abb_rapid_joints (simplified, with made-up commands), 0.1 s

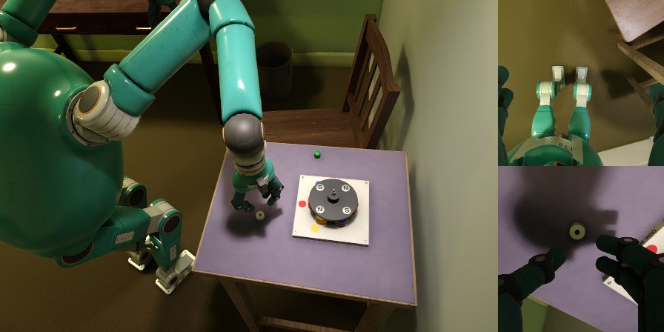R joints 142 47 99 127 73 71 63, 166 -555 74, 1 -1 -100, 91 -40 1, 27, tips 0 -23 145, 12 22 147, -12 22 147. L joints 143 33 -75 87 -66 96 -3, 432 -77 208, 0 0 -100, 0 -100 0, 126, tips 0 75 145, 12 -74 147, -12 -74 147. Torso joints 337. Base. Camera -117 -849 768, 41 43 -80, 59 -79 -13
T_ROB_R: MoveAbsJ [142.4,47.4,98.9,126.8,73.1,70.8,63.1], v10, fine, tool0;
T_ROB_R: g_MoveTo 27.4;
T_ROB_R: Set_thumb [0.0,-22.7,145.5];
T_ROB_R: Set_index [11.5,21.9,146.7];
T_ROB_R: Set_middle [-11.5,21.6,146.8];
T_ROB_L: MoveAbsJ [142.9,33.4,-75.3,87.0,-66.1,96.2,-3.1], v10, fine, tool0;
T_ROB_L: g_MoveTo 126.1;
T_ROB_L: Set_thumb [0.0,75.1,145.4];
T_ROB_L: Set_index [11.5,-74.1,146.5];
T_ROB_L: Set_middle [-11.5,-74.1,146.5];
Set_torso [336.9];
Set_base [0.0,0.0,0.0];

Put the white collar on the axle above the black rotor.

T_ROB_R: MoveAbsJ [141.4,49.3,104.2,128.7,77.2,66.3,60.2], v300, fine, tool0;
T_ROB_R: g_MoveTo 27.5;
T_ROB_R: Set_thumb [0.0,-22.2,145.4];
T_ROB_R: Set_index [11.5,21.5,146.7];
T_ROB_R: Set_middle [-11.5,21.5,146.8];
Set_base [0.1,0.0,0.0];
